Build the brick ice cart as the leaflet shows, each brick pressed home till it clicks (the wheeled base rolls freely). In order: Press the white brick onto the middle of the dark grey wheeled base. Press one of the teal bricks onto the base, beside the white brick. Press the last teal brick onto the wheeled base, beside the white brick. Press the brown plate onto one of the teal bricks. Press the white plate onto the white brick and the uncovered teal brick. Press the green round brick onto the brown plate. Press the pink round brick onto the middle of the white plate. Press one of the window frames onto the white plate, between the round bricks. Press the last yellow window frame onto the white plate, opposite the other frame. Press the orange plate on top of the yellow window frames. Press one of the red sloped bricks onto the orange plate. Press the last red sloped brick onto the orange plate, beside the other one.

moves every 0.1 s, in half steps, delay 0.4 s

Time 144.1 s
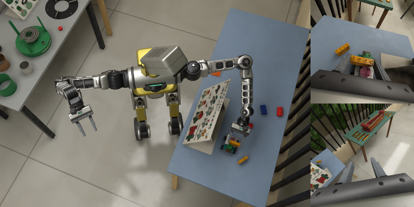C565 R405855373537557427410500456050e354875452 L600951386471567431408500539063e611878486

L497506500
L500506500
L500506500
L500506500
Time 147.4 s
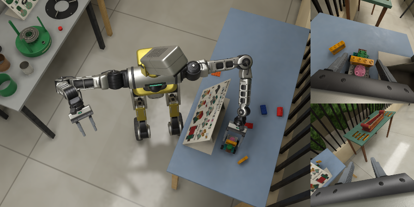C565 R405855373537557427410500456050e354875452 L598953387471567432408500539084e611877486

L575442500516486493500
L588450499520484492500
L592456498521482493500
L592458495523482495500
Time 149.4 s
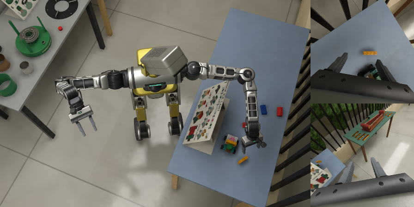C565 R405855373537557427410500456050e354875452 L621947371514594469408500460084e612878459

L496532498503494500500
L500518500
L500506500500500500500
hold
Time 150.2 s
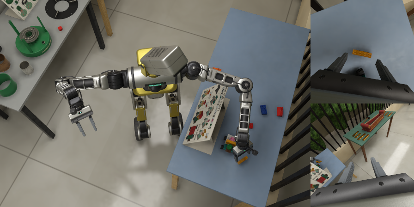C565 R405855373537557427410500456050e354875452 L614961368516595474415500447084e609883450

L510528488
L507524490
L504520493500498500500
L503516497
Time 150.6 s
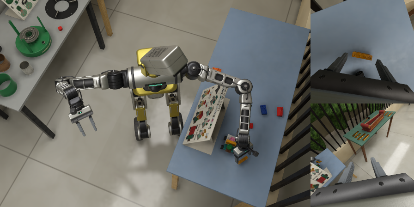C565 R405855373537557427410500456050e354875452 L616964366516595474415500447084e608885447

L500512500
hold
hold
hold
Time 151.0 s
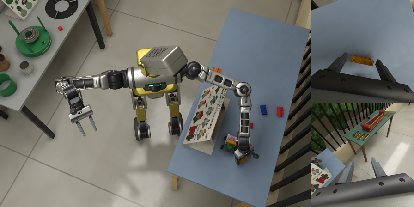C565 R405855373537557427410500456050e354875452 L617969364516595474416500446084e607887444

L500500500499500499460
L500500500499500499460
L500500500500500500460
L500500500500500500490
L500490500500500500490
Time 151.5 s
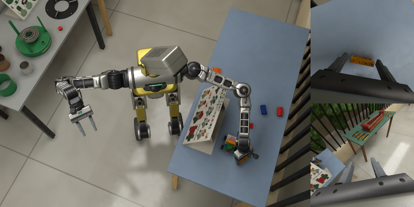C565 R405855373537557427410500456050e354875452 L617970364516595474416500446084e607887444

L500470500500500500490
L500448500500502500500
L498432504500504500500
L495420513501510501500
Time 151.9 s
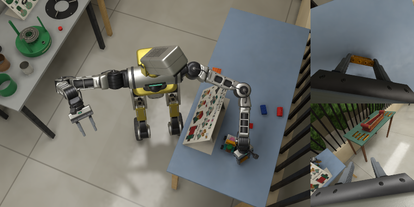C565 R405855373537557427410500456050e354875452 L617969364517595474416500446063e607887444

L492408524501518501500
L488408534500524500500
L486416541500530500500
L485434545500534500500
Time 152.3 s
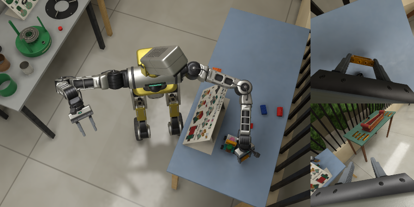C565 R405855373537557427410500456050e354875452 L617958365516595473414500448063e609882449

L485454548501534501500
L483472549501534501500
L482484548500536500500
L482494548500536500500
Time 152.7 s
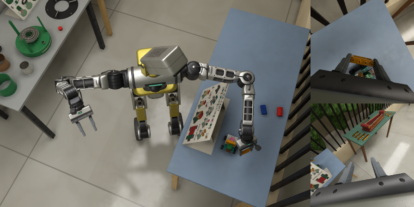C565 R405855373537557427410500456050e354875452 L614939372511595470406500466063e612877462

L483500549500536500500
L483504549501536501500
L482508551501536501500
L483516552500536500500
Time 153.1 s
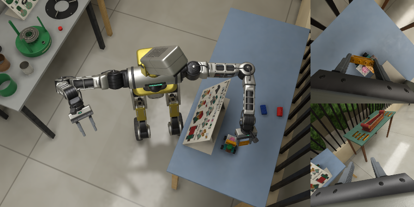C565 R405855373537557427410500456050e354875452 L610934383503595469400500491063e613875473

L483522552500534500500e493502545
L485530545500530500500
L489538532500524500500
L495540518500514500500
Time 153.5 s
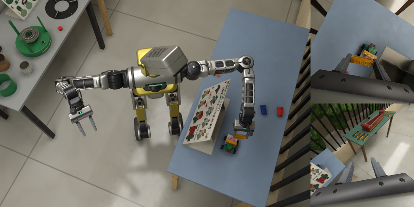C565 R405855373537557427410500456050e354875452 L607935393495595470402500518063e612874483

L498538507501506501500
L499526501
L500512500500502500500
hold
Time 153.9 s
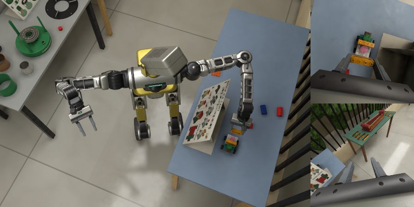C565 R405855373537557427410500456050e354876452 L604942402489595471407500537063e611874488

hold
hold
L500500500
hold
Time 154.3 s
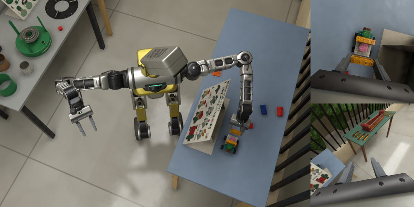C565 R405855373537557427410500456050e354876452 L604946402488595471408500539063e611874487

hold
L496502490
L491506481500498500500
L492516483
L497524491
L500526497
L499522499
L499514499
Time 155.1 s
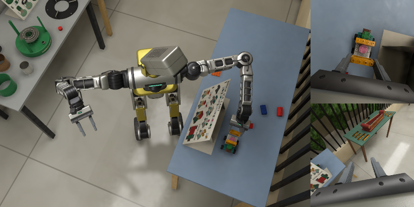C565 R405855373537557427410500456050e354876452 L603947400488595471408500538063e612875484

L499510499
L499508499
L500508500
L500506500
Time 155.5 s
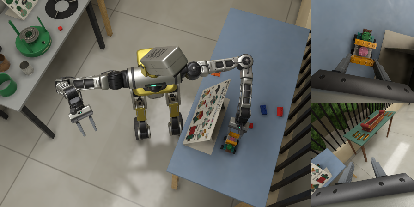C565 R405855373537557427410500456050e354876452 L603952399488595471408500538063e612875483

L500506500
L500506500
hold
hold
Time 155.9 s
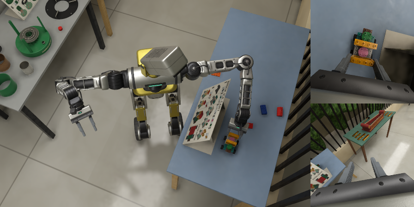C565 R405855373537557427410500456050e354876452 L603954399488595471408500538063e612876482

L500502500503500500511
hold
L500502500500500500500
hold
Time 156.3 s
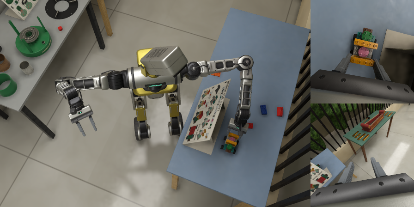C565 R405855373537557427410500456050e354876452 L602954399488595471408500538063e612876482

L500488500
L499468499500502500500
L500458497499508501500
L499466496494520503500
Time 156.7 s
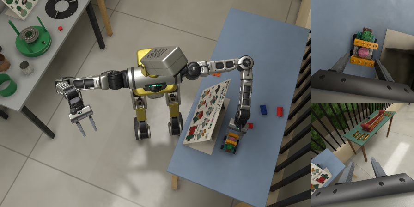C565 R405855373537557427410500456050e354876452 L602955399488595472408500538074e612876481

L497480494493528504500
L496486493493532504500
L496490493491536505500
L496492493493538507500
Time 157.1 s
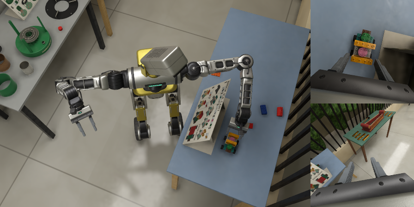C565 R405855373537557427410500456050e354876452 L602948399486595472409500542074e612875483

L497496494493536507500
L494496494493536507500
L496498496493536507500
L496498496496536507500
